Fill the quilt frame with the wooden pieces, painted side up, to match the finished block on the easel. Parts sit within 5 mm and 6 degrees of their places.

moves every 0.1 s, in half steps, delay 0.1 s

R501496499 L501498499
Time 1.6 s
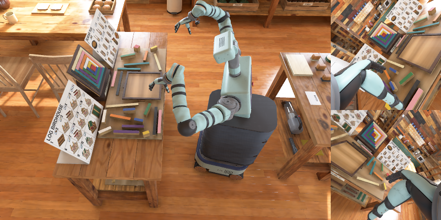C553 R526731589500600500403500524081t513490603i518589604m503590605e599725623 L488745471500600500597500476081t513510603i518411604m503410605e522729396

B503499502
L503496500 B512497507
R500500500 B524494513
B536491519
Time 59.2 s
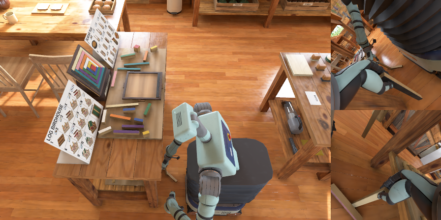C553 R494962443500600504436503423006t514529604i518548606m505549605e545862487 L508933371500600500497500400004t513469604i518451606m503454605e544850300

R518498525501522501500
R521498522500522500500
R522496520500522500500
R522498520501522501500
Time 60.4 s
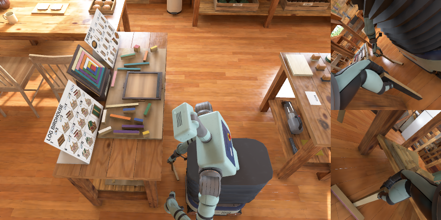C553 R509962455501600504407503463006t514529604i518548606m505549605e575863474 L508933371500600500497500400004t513469604i518451606m503454605e544850301

R517498505500512500500
hold
hold
hold
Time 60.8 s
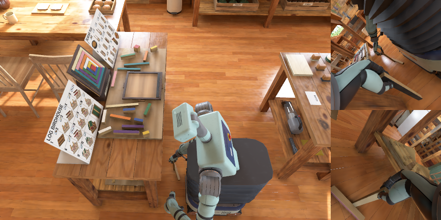C553 R511962456501600504405503470006t514529604i518548606m505549605e579862470 L508933371500600500497500400004t513469604i518451606m503454605e544850301

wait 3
R500498500 Lt508476489m500499501
hold
hold
R497486500 L501502501501498501500
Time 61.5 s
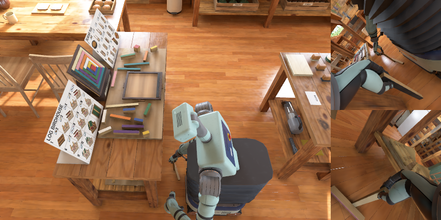C553 R511962456501600504405503470006t514529604i518548606m505549605e579862470 L508933371500600500497500400004t513469604i518451606m503454605e544850301

R496472499 L502508504503496500500
R493458496500498500500 L505514507504492498500
R493452496500492500500 L505518510506490500500t508475488i498528484m500501499
R497464489499478501500 L505520510507488501500
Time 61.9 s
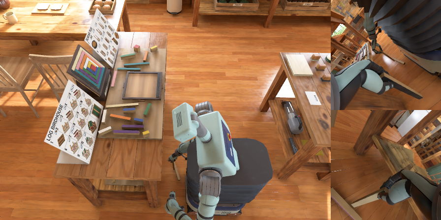C553 R510956455502600504405503469006t514529604i518548606m505549605e583861468 L508936372501600503501503400004t513469604i518451606m503454605e545851302

R501480482497464503500 L503522508507488501500t508474487i498529483m500502499
R503490476496454502500 L505522510506490500500t508473486m500501500
R506494476496450502500 L505522510506490500500
R507496477494448503500e436494591 L505520510507488501500t507471485i498530482
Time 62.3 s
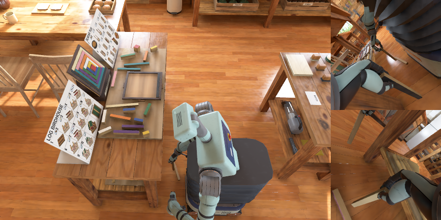C553 R510952450499600503418501443006t514529604i518548606m505549605e582860479 L509941374500600508510508401004t513469604i518451606m503454605e547853305

R507496477493448502500e422490586 L505520510506488500500i498530481m500502499
R507496477494446500500 L505522510506490500500t508470484i498531481
R506496478496446502500 L505522510506490500500i498531480
R506494478496448502500 L505516507504492501500t508469483
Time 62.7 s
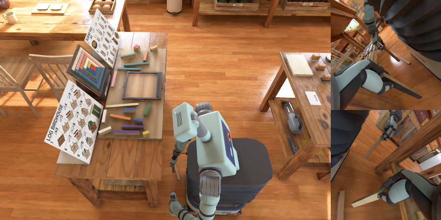C553 R511952445497600499447497415006t514529604i518548606m505549605e567858497 L510947376500599513518513403004t513469604i518451606m503455605e549856310

R506494481494448500500e393480535 L504508504504494501500t508468482i498532479m501502499
R505494483496448502500e409486514 L501502501
R503494479496450502500 Lt509467481m501503499
R503494481497460500500 Li498533478
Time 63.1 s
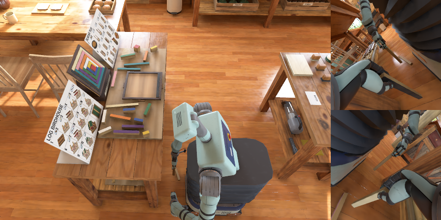C553 R513951440496600495483494402006t514529604i518548606m505549605e547855505 L510949377499599515522515404004t513469604i518451606m503455605e552858313

R501494487497470500500
R500494494497484500500
hold
R500498500
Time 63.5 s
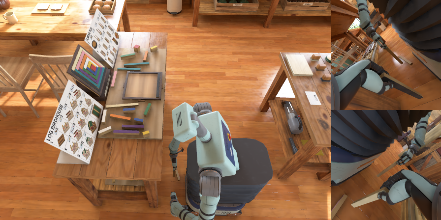C553 R513951437497600492502492400006t514529604i518548606m505549605e542855503 L510949377499599515522515404004t513469604i518451606m504455605e552858313

R500498500
hold
B499494504
B497483511
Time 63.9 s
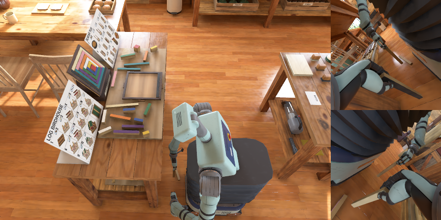C553 R513951437497600492502492400006t514529604i518548606m505549605e542855502 L510949377499599515522515404004t513469604i518451606m504455605e552858313

B495471519
B493460525
B492451531
B491445535
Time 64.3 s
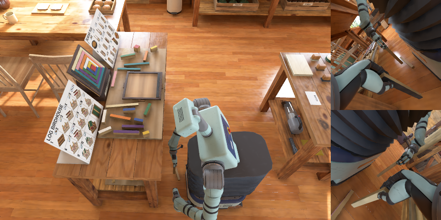C553 R514951447497600492508492401006t514529604i518548606m505549605e539855512 L515949386498599515528515405004t513469604i518451606m504455605e559858323

B490440538
B490438539
B490439538
B491442536
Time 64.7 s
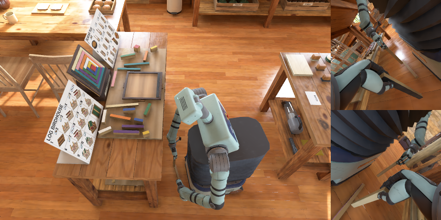C553 R514951464498600492520492402006t514529604i518548606m505549605e531855530 L522949404496599515539515409004t513469604i518451606m504455605e573858345

B492448533
B493456528
Rt506538477i497472483m499488494 B494467521
B496478514
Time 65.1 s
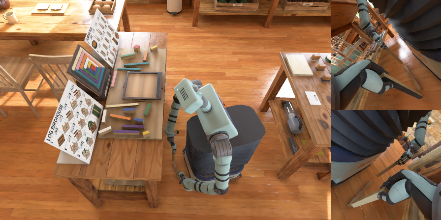C553 R512951477499600491529492405006t514529604i518548606m504549605e523855546 L526949419495599514547515413004t513469604i518451606m504455605e583858367

B498490507
Rm501491496
Ri496472484m502493497
hold
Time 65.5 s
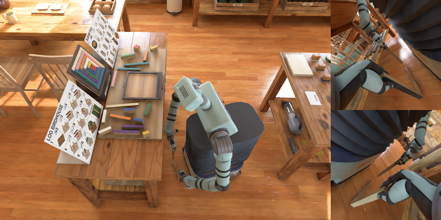C553 R512951479499600492531492405006t514530604i519548606m501548605e520855550 L527949421495599514549515414004t513469604i518451606m504455605e585858372

hold
R501506501499502501500t506537478m502490496 L500506506499502501500
R502516504 L501516511
R502524504497504500500m502489494 L496524516496502502500
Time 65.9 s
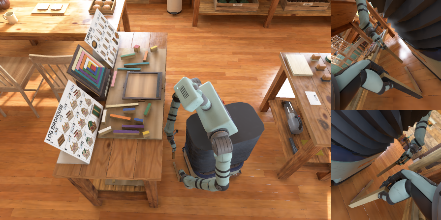C553 R512952480499600491530492405006t513530604i520548606m502550606e521856550 L527951422494599514548515414004t513469604i518451606m504455605e585859373

R502530504496504502500 L496530516496504502500
R503530500 L499530513
R503528497 L499528510499500501500
R503520497 L499522504
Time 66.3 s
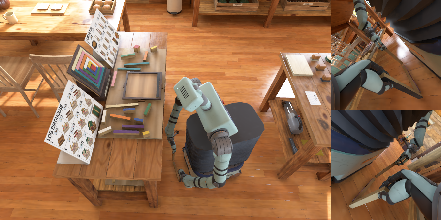C553 R512959480498599489528490405006t513530604i520548606m502550605e526859544 L526958425494599512547514413004t513469604i518451606m504455605e582862380

R501512499 L500514503
R500506497t506534481i496473485m502489495 L500506503
Rt504528486i496478488m501491496
Rt504526487i496478489m501492496
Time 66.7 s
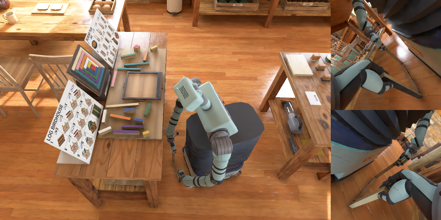C553 R512962479498599489528490405006t514530604i519548606m503550605e528861540 L526961426493599512547514413004t513469604i518451606m504455605e579863385

Ri497478489m501491496 Lt508466480i497533478m500503498
R501496501m501492496
hold
R499496501497508500500
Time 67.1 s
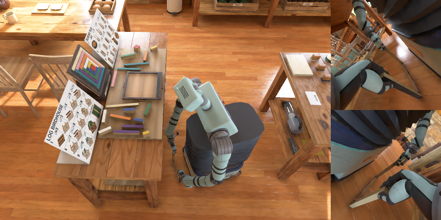C553 R512962479498599489528490405007t513530604i519548606m502550605e528861540 L526961426493599512547514413003t513469604i519451606m503455605e579863384

R497496503491518498500 L501498501503502500500
R500496503491518498500 L500498506
R501496496496510502500 L498496509501500501500
R504496493499504501500 L498496509
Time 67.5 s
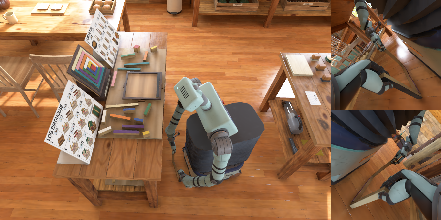C553 R512962480498599485518485403007t513530604i518548606m501550605e531862540 L526961426493599513546515412003t512469604i519451606m503455605e579863385

R502496491 L498496509
R501498493 L498496509
R503498494 L499498507
R503494494 L499496504
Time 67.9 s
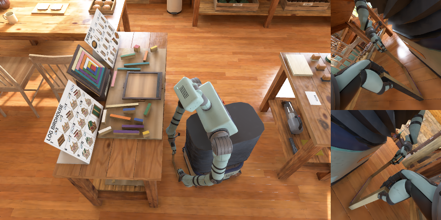C553 R512962478497599485517485403007t513530604i518548606m501550605e532862539 L525961428493599513546515413003t512469604i519451606m503455605e579864386

R503492497 L500492503
R500488500 L501488501
R500486500 L500484500
R500484500 L500484500
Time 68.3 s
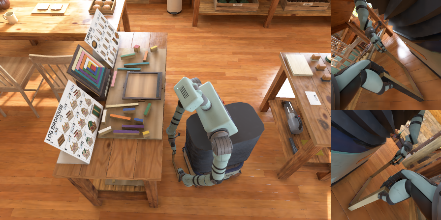C553 R512961477497599485517485403007t513530604i518548606m501550605e532862540 L525960428493599513546515413003t512469604i519451606m503455605e579863385

R501482499 L501484501
R501486499t503526488i498477488 L501486501
L501492501
hold
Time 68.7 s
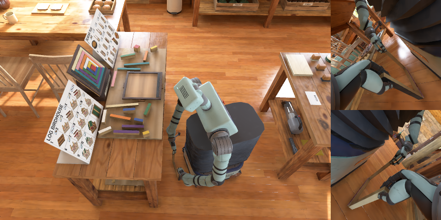C553 R512958477497599485517485403007t513530604i518548606m501550605e531861543 L525957429493599513546515413003t512469604i519451606m503455605e580863383

hold
R500492506501500499500 L503492494500488500500
R500490508503502497500 L505488488500476497500
R499496510 L505494488500482497500
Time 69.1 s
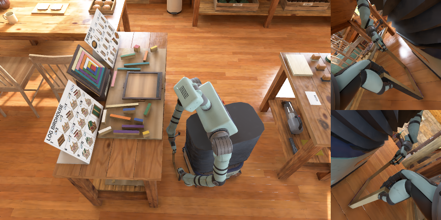C553 R513958478498599485517486402007t512529604i518548606m501550605e531861544 L526957428493599513552515416003t512469604i519451606m503455605e582862382

R496506510 L505506491500494500500
R497516506t504527488m502491496 L503516494t511467481
R500520503501500501500 L501520499
R503514497 L500514503
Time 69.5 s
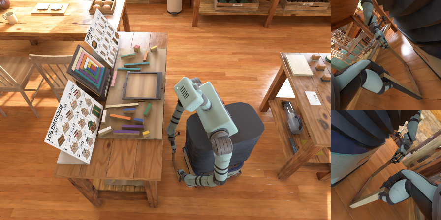C553 R512961480499599486516486402007t512529604i518548606m502550605e532861543 L526959426493599513556514419003t512469604i519451606m503455605e584863384

R503506494500500500500 L499506504
R501500496499500499500i498478489 L499502504501500501500
R501498499496500499500t505528487 L499498504506500503500
R501498499489500498500 L501498501510500504500
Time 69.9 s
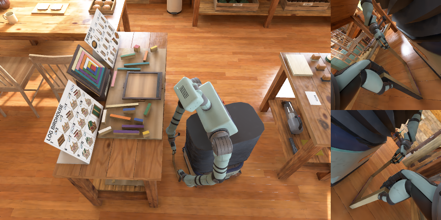C553 R512962479499599485516486402007t512529604i518547605m502550605e532862539 L526961427492599514556516419003t512469604i519451606m503455605e582864387

R500498500483500495500 L501498499516500504500
R500498503481500494500 L501498499517500505500
R500498503483500495500 L500496500519500506500
R500496500484500496500m502489495 L501496499514500505500
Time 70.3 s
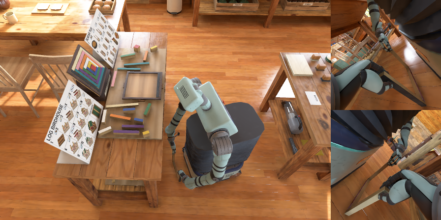C553 R512963479502596473515473405007t512529604i519548606m502551606e533863535 L526961427489596525555527421003t512468604i519451606m503455605e581865391

R501496501489500498500 L500496500510500504500
hold
R500492500t506526488m501487493 L501494501
R501490499 L501490501
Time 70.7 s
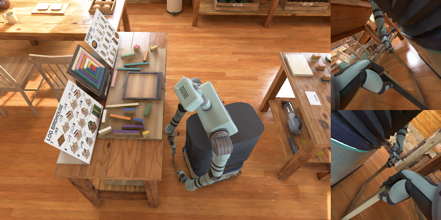C553 R512963479504594467515467407007t511530604i519548606m503551606e532864531 L526961427487594531555533423003t513468603i519451606m503455605e578865393

R501488499499500499500 L500488500
R500488500 L500488500503500500500
R501490501 L501490501
R503492500
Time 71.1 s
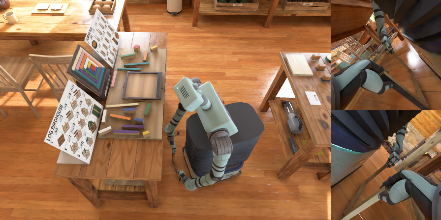C553 R512961479504594467515467407007t511530604i519548606m503551606e533864533 L526960427488594531555533423003t513468603i519451606m503455605e580865391

Rt507526488i497477488 L500494500501500501500
hold
R500496500
hold
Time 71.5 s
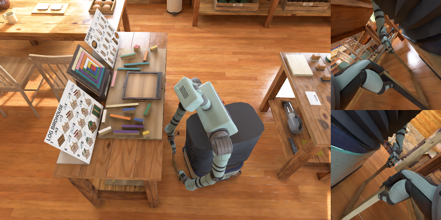C553 R512961479504594467515467407007t512530604i519548606m503551606e533864534 L526959427488594531555533423003t513468603i519451606m503455605e580865391

R499496499 L499498501
R496500499 L496500499
R494502497 L494502497
R496502496t508528487i497476487m501486492 L494502500
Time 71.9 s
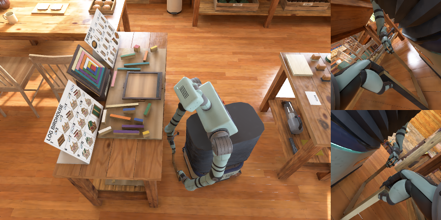C553 R512961479504594467515467407007t512530604i519548606m503551606e532864533 L525960427488594531555533423003t513468603i519451606m503455605e579865391

R494502497t508526488i497477488m501487493 L494502500
R496502499 L496502499
R499500499503500503500 L497502500496500499500
R500498497512500505500 L499498501487500496500
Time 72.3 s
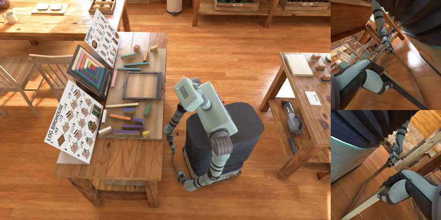C553 R510963478504595468515467407007t514529604i519548606m503550606e530864529 L524961427488594531555532423003t513468603i519451606m503455605e576865393

R501496499517500508500t505528487i497475487e506494538 L500496500481500494500
R503494500519500509500t504526488i497476488 L500496500481500494500
R503494500517500508500t503527488m501491495 L501494501483500495500e503494473
R500494503512500505500t502527488 L501494499487500496500
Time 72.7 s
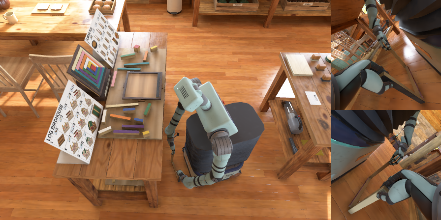C553 R510963478498598481516481403006t516529604i518548606m503548604e532863536 L524962426492598518556519419003t513468604i519451606m503455605e579865390

R500496503506500503500 L501496499493500499500
Rt501529487i498476487
R500496500501500501500t501530486
hold
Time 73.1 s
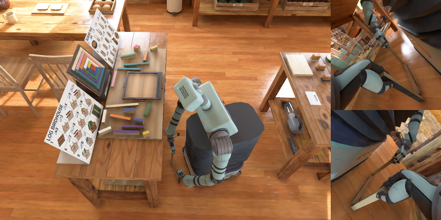C553 R510963479497599485517486402007t516528605i518547606m504547604e531862538 L524962426493599513556515419003t513468604i519451606m503455605e580863386

Rt502532484i499476486
hold
Rt502533483i499475486m500492496
Rt502534482
Ri499474485
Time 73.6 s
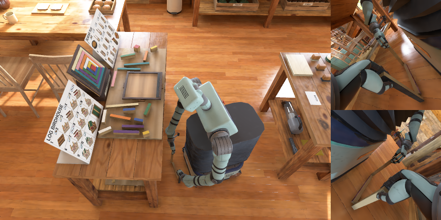C553 R510963479496599486517486402006t516528605i517547605m504547603e531862539 L524962426493599513556515419003t513468604i519451606m503455605e580863386

R501496501t502535481
Rm500491496
Rt502536480i498473484
Rt502537479i498472483
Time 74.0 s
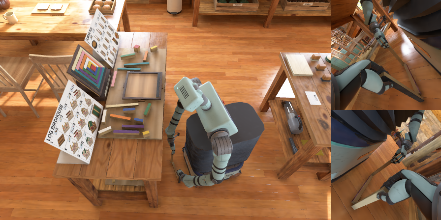C553 R510963479496599486517486402006t515528605i517547605m503547604e531862539 L524962426493599513556515419003t513468604i519451606m503455605e580863386

R500496497501496499500t503538478m501490495 L500496500499502499500
R504496484513480495500i498471483 L500496508497508500500
R509496476521466492500 L502496515497512500500
R509498484517476494500 L505498515497510500500
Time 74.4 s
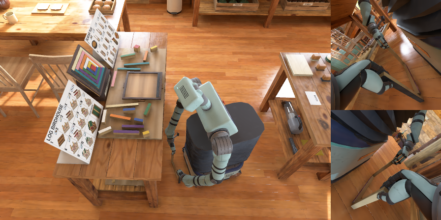C553 R511963477499599489523490403006t514528605i518547605m503547604e527862538 L524961427493599512554514417003t513468604i519451606m503455605e579863386

R510498492507490498500 L506498511
R508496494499498499500 L505498510503500500500
R504496496493500499500 L500498506507500501500
R501498499487500496500 L500498500513500504500
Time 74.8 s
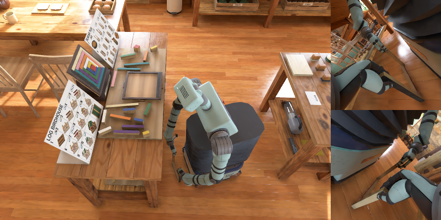C553 R513963475502600496533495406006t514528605i517547606m503547604e522861534 L525962429494599512551513415003t513468604i519451606m503455605e578864387

R499498501481500494500t503539477i498471482 L501496499520500505500
R500496503480500495500 L503498497520500505500
R500496503483500495500 L501498499517500505500
R500496500486500495500 L500496500514500505500
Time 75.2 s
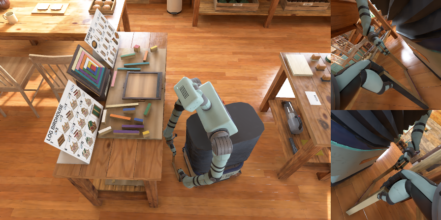C553 R513963475506599484533483407007t514529604i518547606m503548605e525862532 L525962429491597524550525417003t513468603i519451606m503455605e577865391

R500496500489500498500t504537478m501487492 L500496500511500502500
R501496501
R503496500497500500500t508535480m503483490 Li497534477m500502499
Rt514526487i497477486m504487493 L501494501501500501500
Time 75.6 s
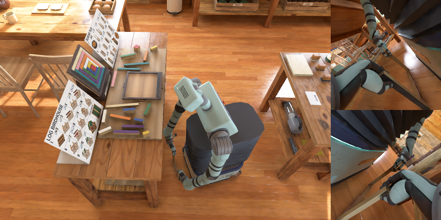C553 R513963475508597476533475409001t504533602i518545605m500549605e526863528 L525962429490594531549532419003t513468603i519451606m503455605e573865393

Rt517519492i499491495m504491496
R500498500t518514495i499496498m504491496 L500496500t510470483i497532480m500501500
R500504500t518512497i499496499m502492496 L500498500494500497500t509474487i498529483m500499501
R500508500503500500500t518510498i499496498m501491496 L500498500489500498500t509476489i498527485m500498502
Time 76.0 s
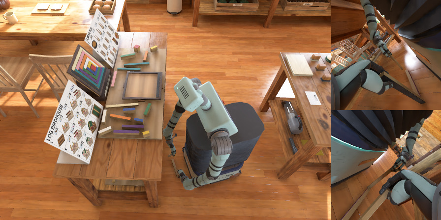C553 R513963475508597476533475409000t497542597i517535601m503548605e526863528 L525962430489594532549533419003t513468604i518451606m503455605e574865393

R500504500516500501500t516507500i498496499 L500496500486500498500t507478490i498525486m500498501
R500498497528502502500 L501494501484500496500t506479491i498524488
R501496496533504503500i497492496 L500494503484500496500t505480491i499523488
R503496494536504503500t517511497i498490495m501491496e458486516 L500496503486500498500t504480492i499522490
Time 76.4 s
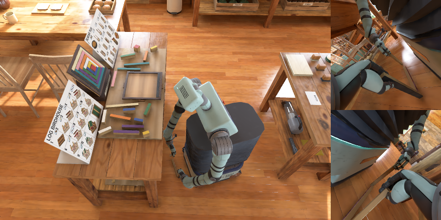C553 R513965475508599487532485406000t498540599i518539604m503548605e524863528 L525962430492597522550523416005t515470604i518451606m503453606e577864390

R504494493538504502500t517513496i499489495 L500496503489500498500t504481492
R503496494536504503500t518514496 L501496501491500498500i499521490
R500496497521502500500t518513496 Lt503481493
R500494500508502500500
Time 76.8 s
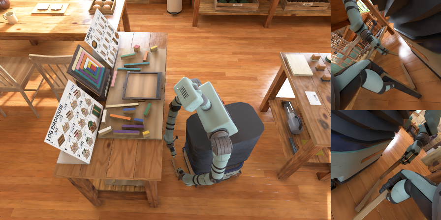C553 R513965474505599514529512405000t497540599i517538604m503548605e514859529 L525962430494599513550514415006t515470604i517451606m503453606e578864387

Rt520514497 Lt502483494m501507496
Lt504482493i497520490
R501494501 L500494500m501505497
R502486504494498500500t521515496i500490495 L500482500m500501499
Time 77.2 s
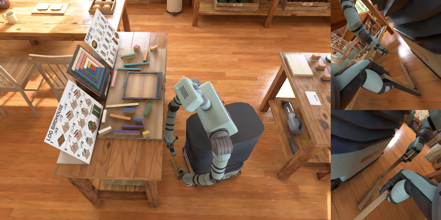C553 R513965474506598518529515405000t496539599i516538603m503547605e512859528 L525962430494599513550514415004t513471605i519453605m504456604e579864387

R500472508490496499500 L500468500e505490462
R502456513483494498500 L500450497t503486495i499514494m500498501e507482442
R504444517477490498500 L502438491500500500500t503485495i499515494e511474434
R504440520476490497500 L506432487t503483494i499516493m500499500e516472438
